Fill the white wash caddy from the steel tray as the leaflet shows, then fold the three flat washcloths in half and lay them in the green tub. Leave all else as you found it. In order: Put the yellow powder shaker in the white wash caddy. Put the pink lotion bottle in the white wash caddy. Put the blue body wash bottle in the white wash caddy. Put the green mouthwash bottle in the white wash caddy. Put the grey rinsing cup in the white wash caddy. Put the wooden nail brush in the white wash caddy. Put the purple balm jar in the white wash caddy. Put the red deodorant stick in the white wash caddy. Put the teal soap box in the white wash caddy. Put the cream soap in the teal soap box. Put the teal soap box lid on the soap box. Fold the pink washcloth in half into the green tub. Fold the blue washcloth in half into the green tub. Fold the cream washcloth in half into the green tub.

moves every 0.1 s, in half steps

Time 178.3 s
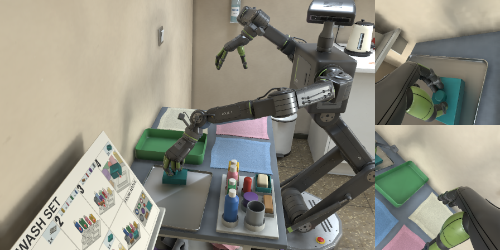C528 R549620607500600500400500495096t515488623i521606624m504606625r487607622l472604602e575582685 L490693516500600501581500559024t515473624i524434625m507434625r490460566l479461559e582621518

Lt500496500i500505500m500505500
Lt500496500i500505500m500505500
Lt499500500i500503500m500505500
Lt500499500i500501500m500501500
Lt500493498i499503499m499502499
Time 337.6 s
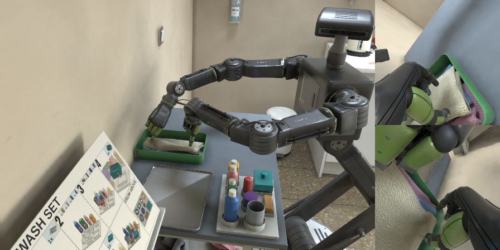C528 R466684568457590508483500402032t515514624i515579626m506544574r490540566l478539560e553627626 L505684561481598502483499401033t515486624i515421626m506456574r490460566l479461560e561635485

R506470505 L501472501
R505474507 L503476503
R504480504 L503480503
R504486501 L501484501
R504492501
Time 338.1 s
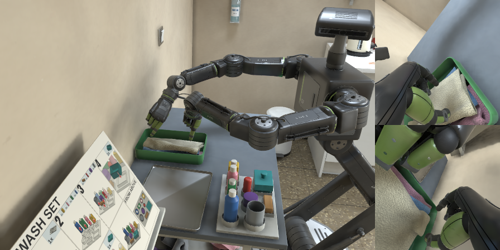C528 R467679569457590508483500402032t515514624i515579626m506544574r490540566l478539560e553624628 L505679561481598502483499401033t515486624i515421626m506456574r490460566l479461560e561632485

R503494500 L503496500
hold
hold
R503500503t500506500i500494500 L507492498t500506500i500494500
R502502510t500512500i500488500 L511486497t500517500i500482500
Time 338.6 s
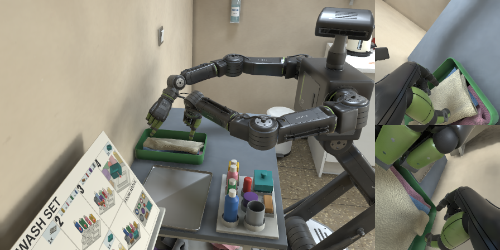C528 R467678569457590508483500402030t515515624i515578626m506544574r490540566l478539560e553624628 L506678561481598502483499401034t515487624i514419626m506456575r490460566l479461560e561632485

R501502514t500512500i500488500 L517478494t501525499i501478499
R499504518t500510500i500488500 L518472492i501482498
R498506526t500508500i500494500 L524464492t500510498
R497508530t500503500i500495500 L531460490
R498508526t500503500 L541460489
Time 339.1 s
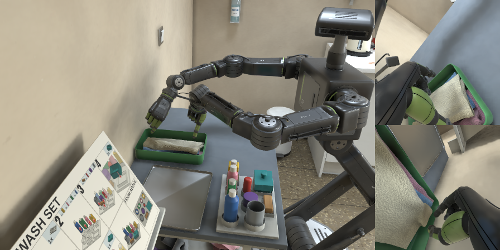C528 R466680575457590508483500402008t515530624i515563626m506544574r490540566l478539560e554626631 L511670559481598502483499401071t515512623i515395624m506456575r490460566l479461560e562628480

R499508521t500503499i501493498l500500499 L548466490
R499506516t500502500i500499500l501500500 L553472489e514480464
R498506514 L556476489
R499508513 L558478488
R501508514 L558478488
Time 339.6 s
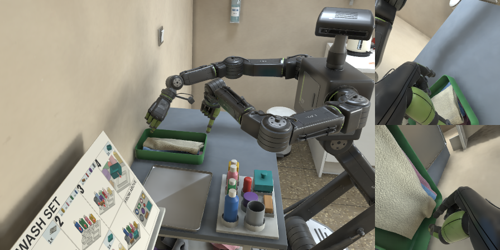C528 R465683579457590508483500401005t515532624i516561626m506544574r490540566l479539560e554628631 L524663557481598503483499401072t515512623i515395624m506456575r490460566l479461560e566624470

R499506516 L558478491
R498506514 L558478491
R499508513 L556478489
R500508511 L558478488
R500512508 L559482489
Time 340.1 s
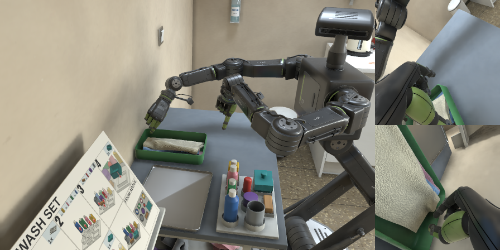C528 R464686583457590508483500402005t515532624i516561626m506544574r490540566l479539560e554630632 L539657554481598503483499401072t515512623i515395624m506456575r490460566l479461560e571621462

R502516504 L558486491e517484475
R503518500 L556488492
R504518501 L552490491
R504516501 L545492493
R501512501 L538494494
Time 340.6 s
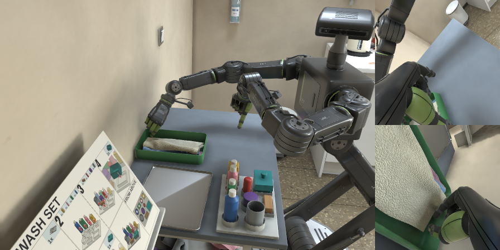C528 R464691584457590508483500402005t515532624i516561626m506544574r490540566l479539560e555633631 L553655551481598503483500401072t515512623i515395624m506456575r490460566l479461560e575618456

R501508499 L528496496
R504506498 L521496498499500501500
hold
hold
hold
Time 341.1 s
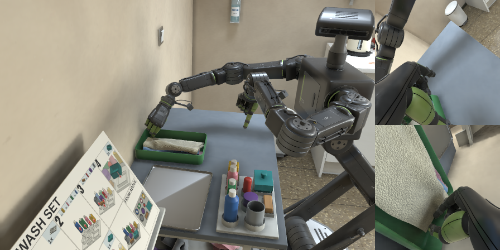C528 R463693584457590508483500402005t515532624i516561626m506544574r490540566l479539560e555635630 L557654551480598502483499401072t515512623i515395624m506456575r490460566l479461560e576618455

L503498500
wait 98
R503498497
R501498493
R501498487
R499498483
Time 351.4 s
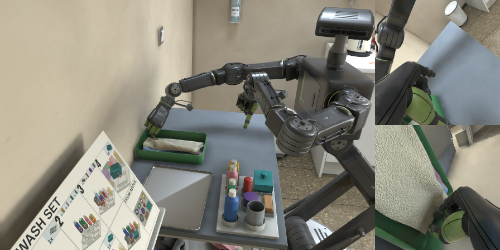C528 R463693582457590508483500402005t515532624i516561626m506544574r490540566l479539560e554635629 L558654551480598502483499401072t515512623i515395624m506456575r490460566l479461560e576618455

R499498480
R499498480
R499496480
R501496479
R501496479
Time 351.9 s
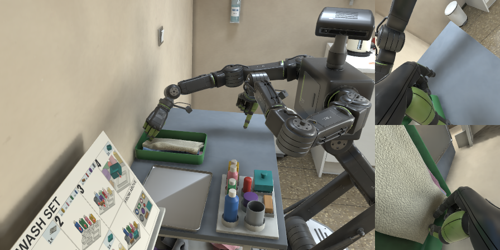C528 R462693577457590508483500402005t515532624i516561626m506544574r490540566l479539560e554635622 L558654551480598502483499401072t515512623i515395624m506456575r490460566l479461560e576618455

R501494479
R499494480
R499492480
R502488483
R505482488
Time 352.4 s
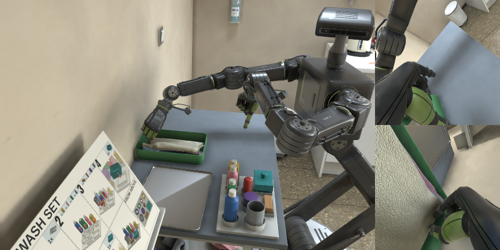C528 R461692571457590508483500402005t515532624i516561626m506544574r490540566l479539560e553635616 L558654551480598502483499401072t515512623i515395624m506456575r490460566l479461560e576618455

R507478493
R508478494
R508476494e499480507 L501498501
R510476495
R511476497
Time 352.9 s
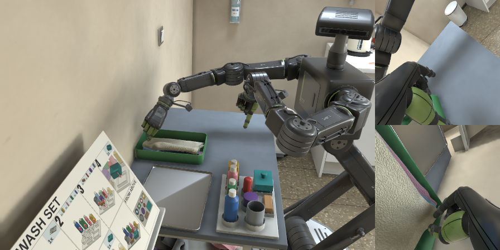C528 R462686569457590508483500402005t515532624i516561626m506544574r490540566l479539560e553630619 L557654551480598502483499401072t515512623i515395624m506456575r490460566l479461560e576618455

R513478501
R514478502
R514478502
R513478501
R514478499
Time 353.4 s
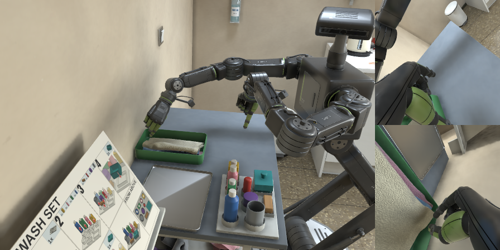C528 R465681569457590508483500402005t515532624i516561626m506544574r490540566l479539560e553626625 L558654551480598502483499401072t515512623i515395624m506456575r490460566l479461560e576618455

R513480501
R513482501
R510486501
R507488501
hold
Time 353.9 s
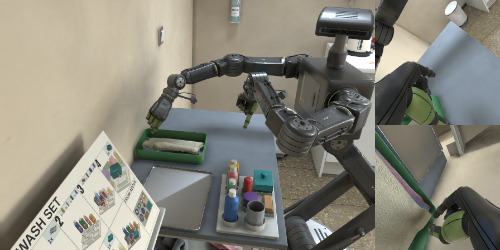C528 R467677569457590508483500402005t515532624i516561626m506544574r490540566l479539560e553624628 L558654551480598502483499401072t515512623i515395624m506456575r490460566l479461560e576618455

hold
hold
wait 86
R510490504t499489500i499511500
R516484506t499477500i499523500
R522478512t500467500i499533499
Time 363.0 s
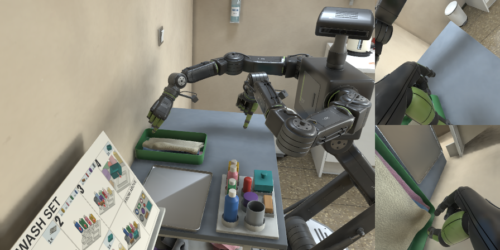C528 R469676569457590508483500402021t515522625i515572626m506544574r490540566l479539560e554622630 L557654551480598502483499401072t515512623i515395624m506456575r490460566l479461560e576618455

R529476516t501469500i500530499
R536468520t501479499i501521498e513470545
R542464522t500488498i501511498e516466548
R548462525e520466552
R552466529e523468551
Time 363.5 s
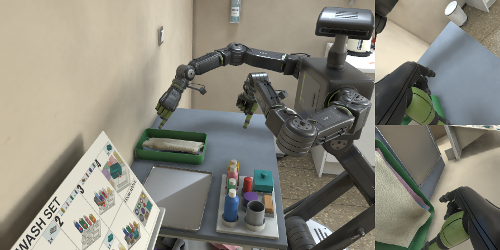C528 R478668575457590508482500402071t515489623i515605624m506544574r490540566l479539560e558614643 L558654551480598502483499401072t515512623i515395624m506456575r490460566l479461560e576618455

R554472533e529476557
R555480535e530482555
R555486538e532484554
R555488538e534484551
R557486536e537486551
